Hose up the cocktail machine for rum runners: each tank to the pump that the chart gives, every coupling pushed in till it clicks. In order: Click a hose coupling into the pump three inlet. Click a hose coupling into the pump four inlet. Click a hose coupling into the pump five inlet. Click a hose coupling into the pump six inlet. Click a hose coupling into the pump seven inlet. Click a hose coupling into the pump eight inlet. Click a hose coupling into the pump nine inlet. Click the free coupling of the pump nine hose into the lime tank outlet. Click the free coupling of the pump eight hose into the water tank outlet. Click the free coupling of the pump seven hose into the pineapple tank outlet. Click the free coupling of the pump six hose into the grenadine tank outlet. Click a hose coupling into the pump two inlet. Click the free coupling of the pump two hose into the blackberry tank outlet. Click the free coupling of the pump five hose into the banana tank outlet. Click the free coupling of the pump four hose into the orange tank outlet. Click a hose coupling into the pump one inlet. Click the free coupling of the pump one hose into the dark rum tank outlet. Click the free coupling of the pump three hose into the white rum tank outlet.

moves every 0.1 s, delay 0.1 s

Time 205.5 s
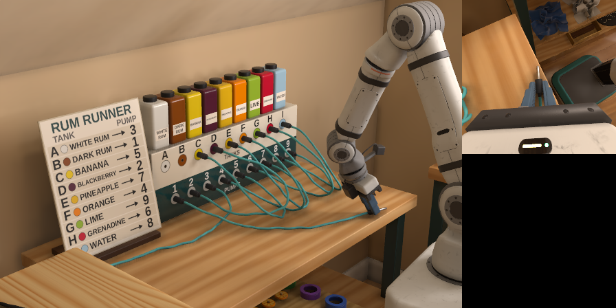C520 R594695681544587524547500412015e600565633

R496458501500491500500
R485453500500484500500
R468454499500477500500
R452463498500472500500
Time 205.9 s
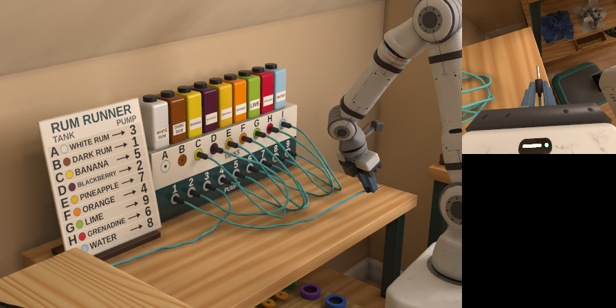C520 R589678680539587531562501421015e610559620

R441475496499470500500
R435482494499470500500
R433485494500470500500
R432485493500470500500
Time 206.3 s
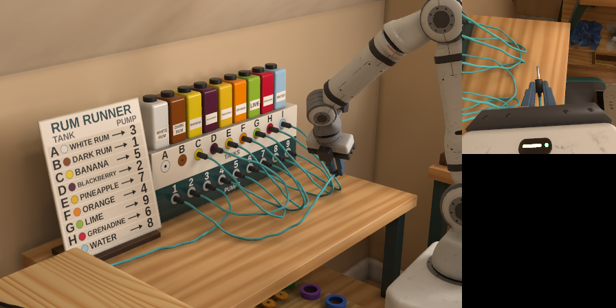C520 R564667678523587544589500454015e611558613

R432485493500469501500
R432485493500469501500
R432486492499470501500
R431486492499470501500
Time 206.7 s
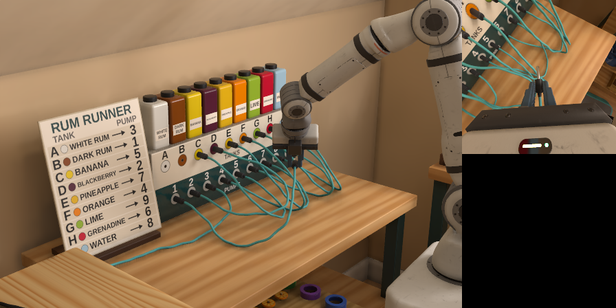C520 R536660675502587550600499497015e606559612

R431485492500470501500
R432485491500469501500
R432487490500469501500
R433492493499470501500
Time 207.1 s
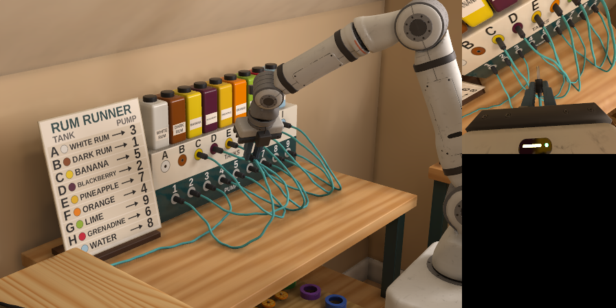C520 R508653670480587546592500540015e598561613

R435500497499472501500
R444510503500477501500
R457517509500484501500
R472519512500491501500
